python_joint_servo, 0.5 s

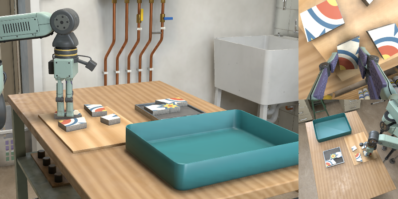R joints -101 104 66 130 64 98 -2, 503 176 37, 0 0 -100, -52 -85 0, 46. Torso joints 546. Base. Camera 89 -1000 409, 48 83 -27, 87 -50 3
arm.servo_j([-1.771, 1.819, 1.158, 2.267, 1.110, 1.708, -0.029])
arm.gripper.move(0.046)
torso.move(0.546)
base.move(0.000, 0.000, 0.000)

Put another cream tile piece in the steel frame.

arm.servo_j([-1.769, 1.836, 1.127, 2.245, 1.081, 1.728, -0.025])
arm.gripper.move(0.036)
